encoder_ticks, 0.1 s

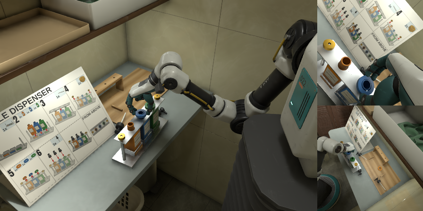R joints 12 10 117 7 -92 10, 469 -276 152, 0 2 -100, 100 -9 0, 35, tips 15 20 125, 24 71 126, 6 70 125, -10 43 56, -22 42 51. Torso joints 450. Base. Camera 339 487 808, 6 -77 -63, -100 -8 0
2180,2167,3380,2129,1006,2157,35,15,20,125,24,71,126,6,70,125,-10,43,56,-22,42,51,450,0,0,2048

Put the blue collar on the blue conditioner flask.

2172,2166,3375,2128,1023,2157,20,17,33,122,23,63,124,6,65,124,-10,43,56,-21,41,51,450,0,0,2048
